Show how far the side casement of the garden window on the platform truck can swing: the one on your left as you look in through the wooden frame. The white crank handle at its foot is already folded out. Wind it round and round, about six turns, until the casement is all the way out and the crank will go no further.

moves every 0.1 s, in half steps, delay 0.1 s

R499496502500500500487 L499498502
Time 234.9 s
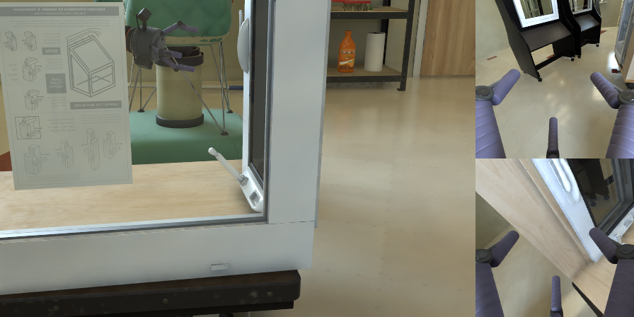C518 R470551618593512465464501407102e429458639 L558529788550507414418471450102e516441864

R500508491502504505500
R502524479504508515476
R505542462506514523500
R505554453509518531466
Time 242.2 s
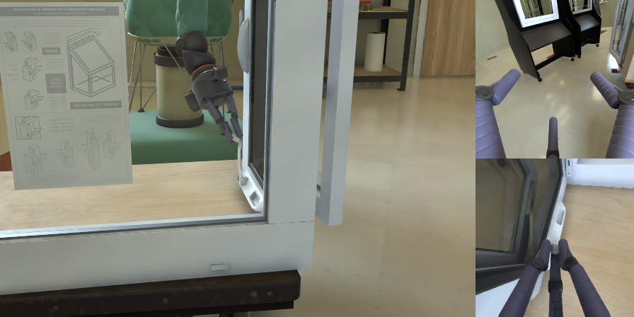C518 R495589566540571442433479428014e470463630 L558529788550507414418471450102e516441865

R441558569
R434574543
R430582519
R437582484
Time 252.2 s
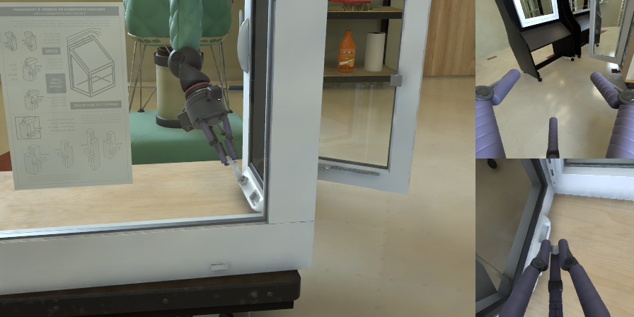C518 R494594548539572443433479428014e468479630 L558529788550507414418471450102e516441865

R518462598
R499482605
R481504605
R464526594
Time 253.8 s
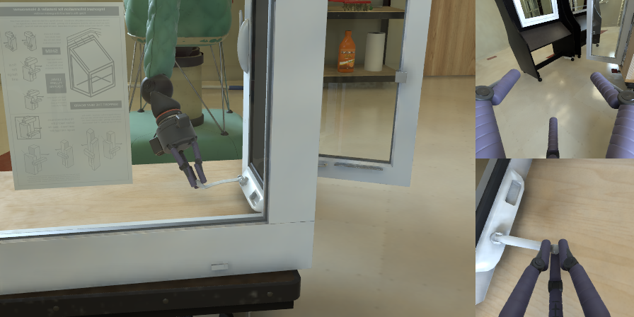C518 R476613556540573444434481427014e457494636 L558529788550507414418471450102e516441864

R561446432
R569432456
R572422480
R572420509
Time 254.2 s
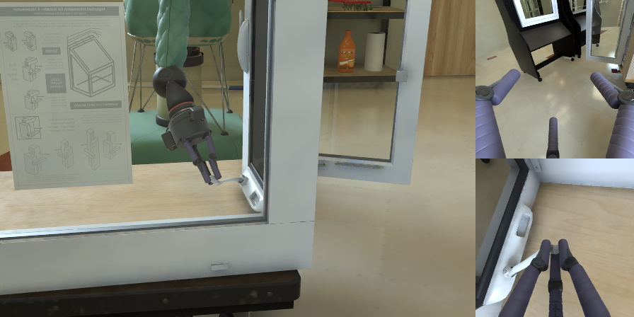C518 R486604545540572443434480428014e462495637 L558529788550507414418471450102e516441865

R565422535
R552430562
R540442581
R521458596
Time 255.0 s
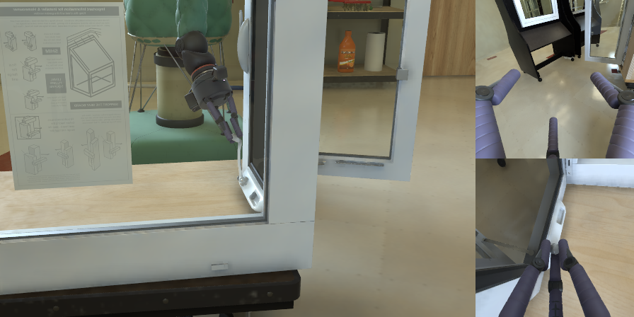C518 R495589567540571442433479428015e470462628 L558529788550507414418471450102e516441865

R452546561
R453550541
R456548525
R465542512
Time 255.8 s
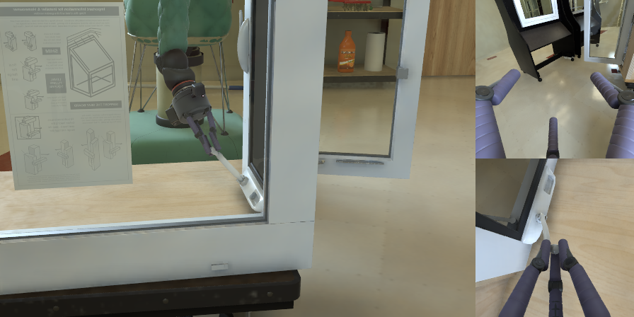C518 R483601577540572443434480428014e462471630 L558529788550507414418471450102e516441865

hold
hold
R496508498
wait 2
R498502499
R499498502502502501531
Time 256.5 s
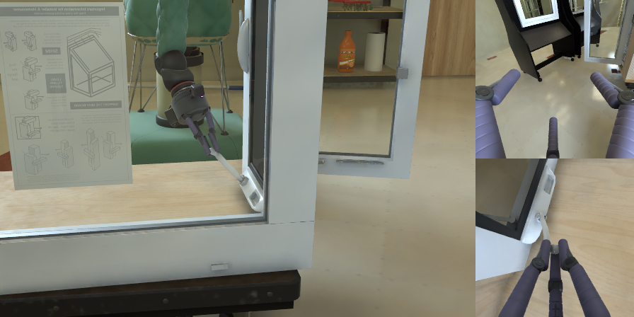C518 R483601577541571443434480427014e462472630 L558529788550507414418471450102e516441865

hold
hold
hold
L499498502
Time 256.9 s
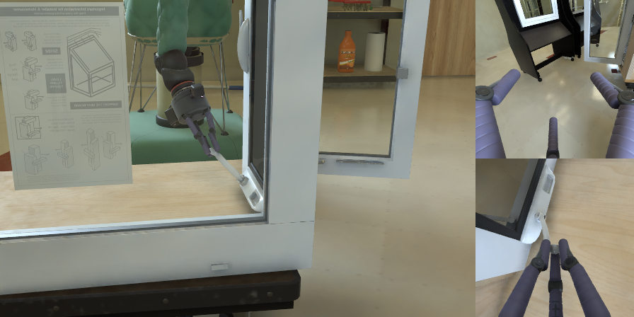C518 R483601577541572444434481428020e462471629 L558529788550507414418471450102e516441864

R499496502
hold
hold
R497494501
R491484509
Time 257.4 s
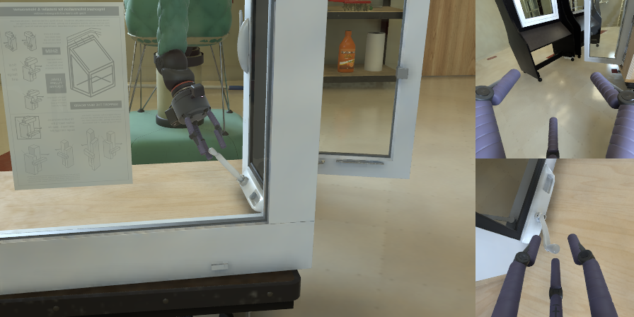C518 R483601577540572444434481428046e462471629 L558529788550507414418471450102e516441865

R483468521
R471446539
R461426556
R453414568
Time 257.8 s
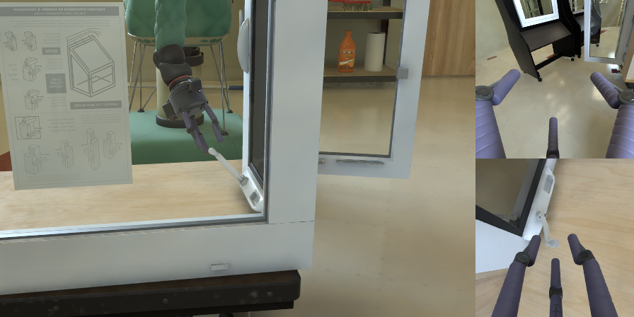C518 R481596580540572444434480428046e461466629 L558529788550507414418471450102e516441865

R449408571
R453414566
R461426556
R474452538
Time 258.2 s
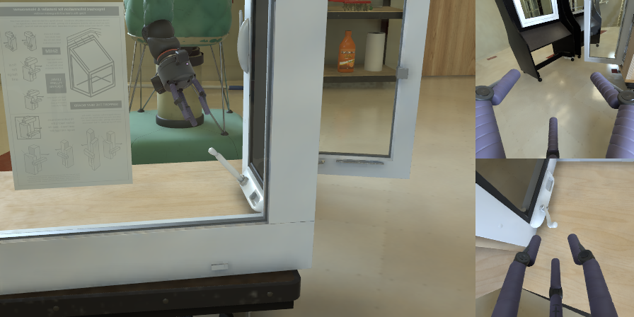C518 R473582591540572443434480428046e455451629 L558529788550507414418471450102e516441865

hold
hold
hold
hold
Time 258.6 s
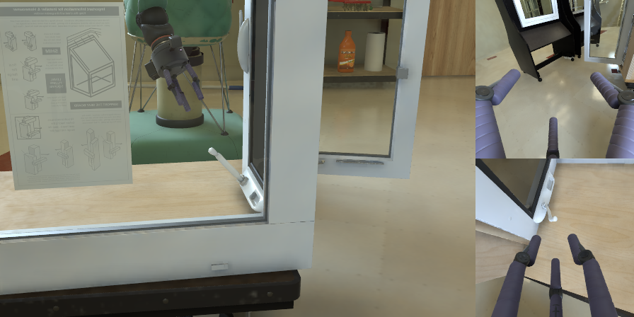C518 R470576596540572444434480428046e452446630 L558529788550507414418471450102e516441864

hold
hold
hold
hold
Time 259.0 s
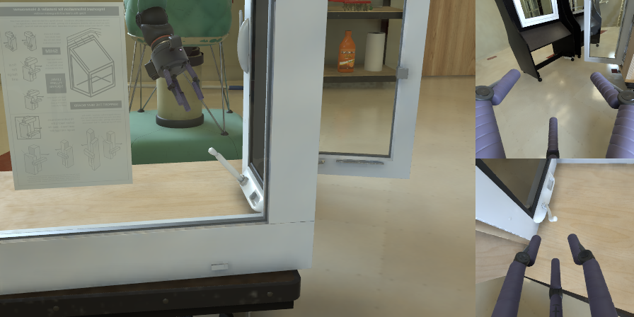C518 R470576596540572444434481428046e452445630 L558529788550507414418471450102e516441864

hold
hold
hold
hold
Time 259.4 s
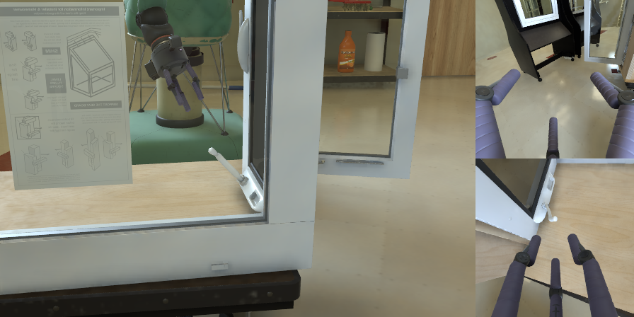C518 R470576596540572444434481428046e452446630 L558529788550507414418471450102e516441864

done
